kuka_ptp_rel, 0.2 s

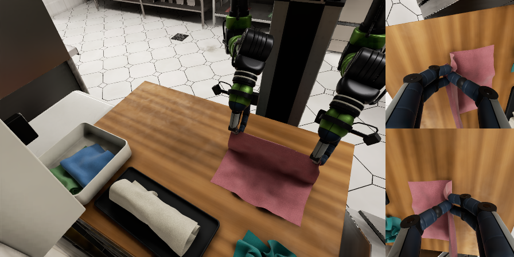R joints -28 3 116 -19 -76 -156, 512 -37 99, 13 2 -99, -99 -3 -13, 0, tips 0 -6 141, 12 6 143, -12 6 144. L joints -2 -2 122 9 -74 167, 516 185 97, 13 -1 -99, 95 -27 13, 0, tips 0 5 142, 12 -6 144, -12 -6 144. Torso joints 686. Base. Camera 961 110 600, -57 -39 -72, -49 87 -7

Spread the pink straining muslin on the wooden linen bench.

R: PTP_REL {A1 -0.70, A2 -2.34, A3 0.33, A4 0.80, A5 0.15, A6 0.53}
L: PTP_REL {A1 -0.17, A2 -2.45, A3 0.21, A4 -0.21, A5 0.31, A6 0.29}
